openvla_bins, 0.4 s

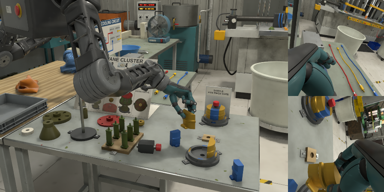R 167 70 1112, 33 92 -22, 88 -21 43, 17, tips 15 30 124, 24 62 125, 7 62 125, -10 42 56. L -287 -278 1635, 73 67 -10, -41 33 -85, 96, tips 15 12 123, 21 -106 124, 4 -106 125, -13 -107 122. Camera 580, -1 -94 -34

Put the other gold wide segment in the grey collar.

136 143 107 131 185 143 7 128 128 128 128 128 128 128 128 128 128 128 128 128 128 128 128 128 128 255 128 128 128 128 128 128 128 128 128 128 128 128
